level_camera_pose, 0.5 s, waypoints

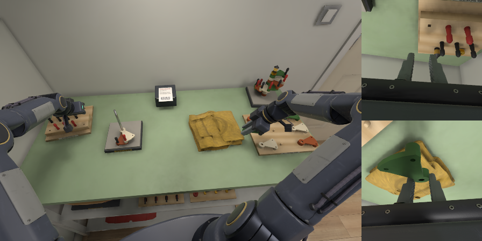R 284 618 476, -42 89 17, -38 0 -93, 25. L -482 608 572, -13 81 57, -98 0 -22, 26. Base. Head -15 49. Camera 728, 0 76 65, 100 0 0
R571654369458589517462500407025 L379652393487581557402500478026 B500500500 E500500

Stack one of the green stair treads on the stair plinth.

R536647372483598508457500410017 L364656402487581557402500478026
